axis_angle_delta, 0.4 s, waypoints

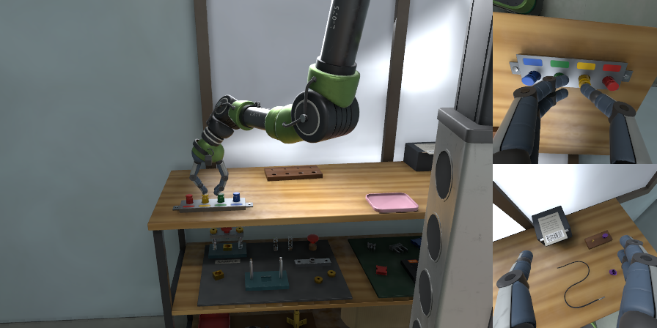R 605 -175 203, 71 -6 -71, -9 -100 0, 126, tips 0 -75 146, 12 74 147, -12 74 147. L 359 588 55, 0 1 -100, -20 98 1, 17, tips 0 17 145, 12 -17 146, -12 -17 147. Base. Camera -615 285 494, 92 18 -34, 18 -98 -3

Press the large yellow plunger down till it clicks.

right position: 0.0 -0.1 0.0
left position: -0.2 -0.4 -1.9; rotation: -0.97 0.25 -0.04 0.6; gripper: 1.8; thumb: 0.0 0.1 0.1; index: 0.0 0.0 0.0; middle: 0.0 0.0 0.0
base: 0.0 0.0 0.0
